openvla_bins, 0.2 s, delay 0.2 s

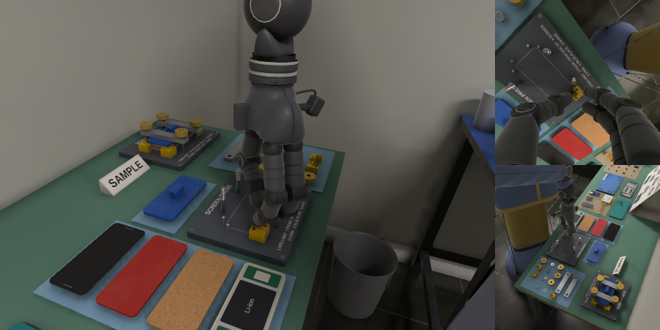R 24 57 474, -4 90 43, 43 40 -81, 17, tips 0 -21 176, 15 19 178, -15 19 178. Camera 1157, 4 -87 -50

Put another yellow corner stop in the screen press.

145 111 155 130 128 129 28 128 128 128 128 128 128 128 128 128
